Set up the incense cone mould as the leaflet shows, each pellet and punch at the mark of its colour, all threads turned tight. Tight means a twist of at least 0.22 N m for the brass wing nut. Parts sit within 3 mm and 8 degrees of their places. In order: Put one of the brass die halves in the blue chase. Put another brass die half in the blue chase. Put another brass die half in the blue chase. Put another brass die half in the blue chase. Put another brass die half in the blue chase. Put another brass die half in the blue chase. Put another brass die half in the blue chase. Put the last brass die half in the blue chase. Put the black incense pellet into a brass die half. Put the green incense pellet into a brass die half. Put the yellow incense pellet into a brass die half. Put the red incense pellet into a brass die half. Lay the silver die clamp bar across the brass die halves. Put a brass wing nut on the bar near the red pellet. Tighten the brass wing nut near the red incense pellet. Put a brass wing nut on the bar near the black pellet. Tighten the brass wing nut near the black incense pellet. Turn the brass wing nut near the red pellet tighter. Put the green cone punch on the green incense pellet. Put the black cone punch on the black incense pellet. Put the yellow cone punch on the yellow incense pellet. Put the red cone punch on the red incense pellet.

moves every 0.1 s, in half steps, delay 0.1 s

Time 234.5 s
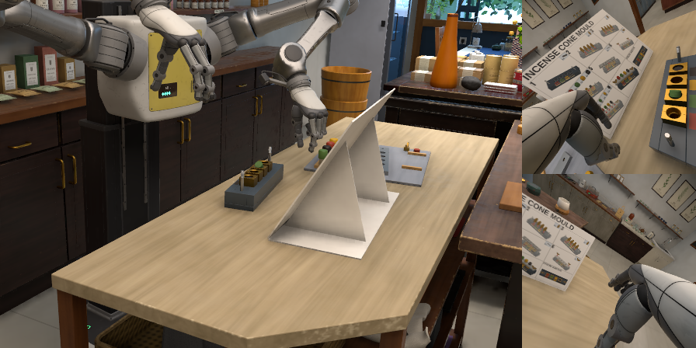C517 R466544520500600500581500442104t509490633i525612635m506613635r489613631e362510552 L536596626501600501449500586017t515473634i516426635m506453580r489457571e559503715

L584500567499560503500
L586512566499556503500
L582528564499550503500e489486545
L558542546500532500500e504514524
L529546522
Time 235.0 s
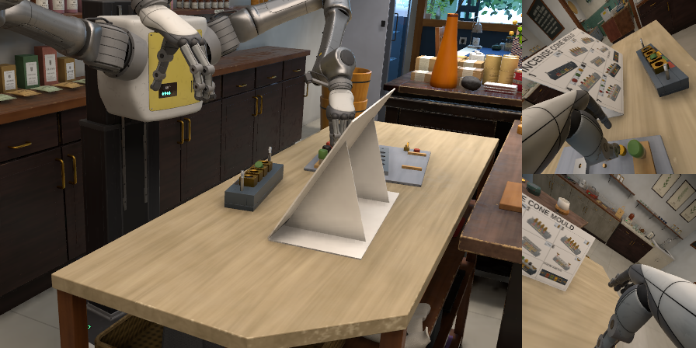C517 R466544521500600500581500442104t509490633i525612635m506613635r489613631e362510552 L557601643500600500496500600017t515473634i516426635m506453580r489457571e557500740

L507534507
L502516503500500500500
hold
hold
hold
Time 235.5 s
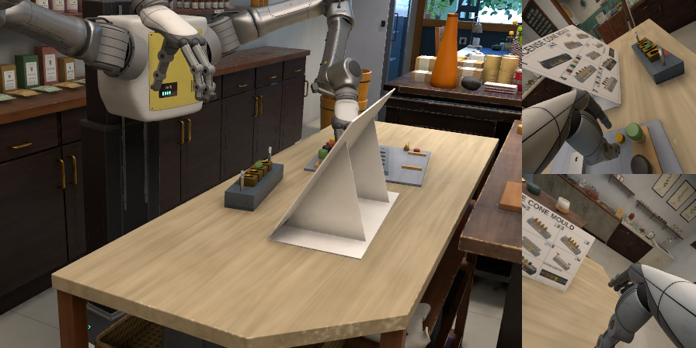C517 R467544521500600500581500442104t509490633i525612635m506613635r489613631e362510552 L559607644500600500499500600017t515473634i516426635m506453580r489457571e560506742

L498498501
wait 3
L497506499
L496516498
L496526498
L497528499
